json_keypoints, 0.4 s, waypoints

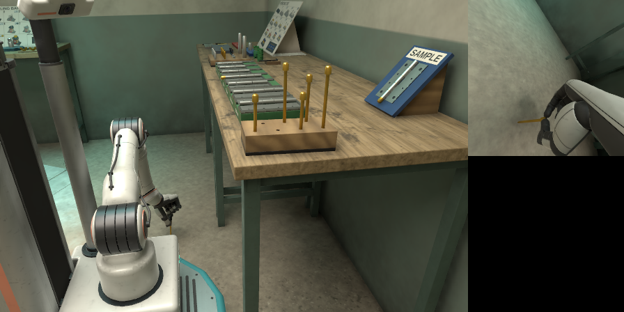R 130 669 119, 31 -4 -95, 12 99 0, 0, tips 25 52 154, 26 79 157, 9 62 94, -14 59 83, -31 58 76. Base. Camera 244 -710 1118, 13 89 -43, 99 -16 -2
{"arm": {"points": [93.2, 673.7, 232.8, 128.9, 658.8, 118.7, 131.3, 678.7, 118.7], "thumb": [24.6, 52.0, 154.4], "index": [25.9, 79.2, 156.8], "middle": [9.1, 62.4, 93.5], "ring": [-14.0, 59.2, 83.2], "little": [-30.8, 57.9, 75.5]}, "base": [0.0, 0.0, 0.000]}

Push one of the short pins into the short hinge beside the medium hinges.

{"arm": {"points": [94.1, 674.1, 238.4, 129.6, 658.8, 124.4, 132.1, 678.9, 124.3], "thumb": [24.8, 54.0, 153.3], "index": [25.9, 77.2, 155.7], "middle": [9.1, 62.4, 96.6], "ring": [-14.1, 58.9, 85.3], "little": [-29.8, 56.9, 77.5]}, "base": [-0.1, 0.1, 0.000]}
